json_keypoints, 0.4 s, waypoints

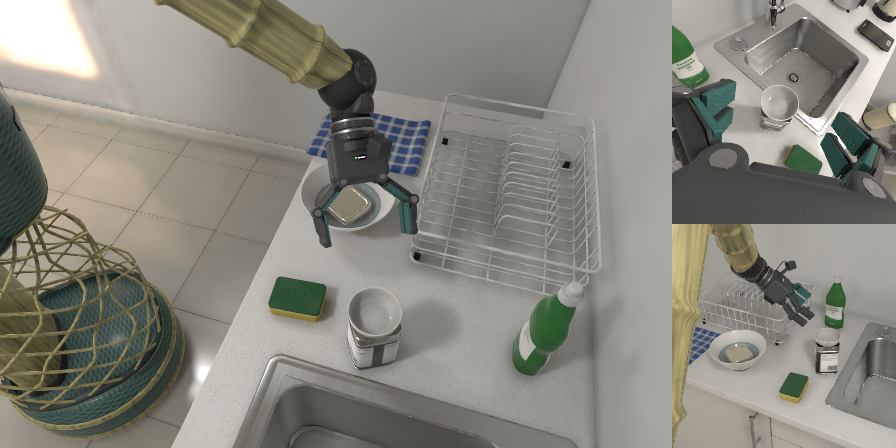R 660 -683 227, -22 -71 -67, -96 30 0, 112. Camera 428 -1031 782, 29 56 -78, 88 -47 -1
{"arm": {"points": [686.7, -597.3, 306.5, 723.0, -702.1, 226.3, 596.9, -663.1, 226.7]}}

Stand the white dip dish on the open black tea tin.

{"arm": {"points": [689.5, -590.5, 314.5, 725.3, -695.3, 234.0, 599.3, -655.9, 234.8]}}
